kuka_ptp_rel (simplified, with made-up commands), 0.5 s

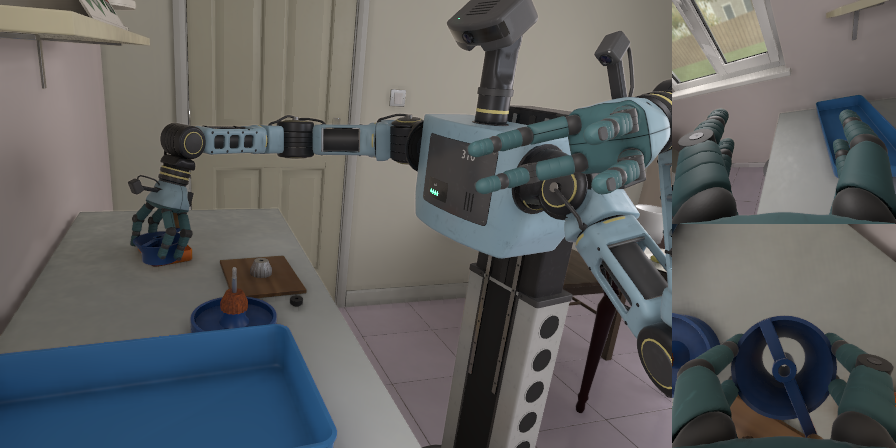R joints 83 41 -79 67 84 -75 89, 647 -254 113, 29 15 -95, 45 -89 -1, 77, tips 19 -45 131, 19 48 131, -19 45 131, -19 -46 131. L joints 9 52 57 134 -111 88 -95, 414 438 424, 97 0 -22, -6 -96 -26, 112, tips 19 66 131, 19 -66 131, -19 -66 131, -19 66 131. Torso joints 699. Base. Camera 757 735 495, -44 -84 -31, -89 44 7

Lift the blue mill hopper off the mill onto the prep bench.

R: PTP_REL {A1 -5.27, A2 -1.36, A3 -2.34, A4 -2.81, A5 -1.01, A6 7.18, A7 -1.18}
R: GRIP(61.7)
R: SET_thumb({thumb_x 0.7, thumb_y 1.9, thumb_z -0.9})
R: SET_index({index_x 0.0, index_y -1.0, index_z -1.0})
R: SET_middle({middle_x 0.0, middle_y -1.9, middle_z -1.0})
R: SET_ring({ring_x 0.0, ring_y 2.0, ring_z -1.0})
L: PTP_REL {A1 0.12, A2 0.23, A3 -0.02, A4 -0.08, A5 0.09, A6 0.05, A7 0.13}
SET_torso({t1 -0.9})
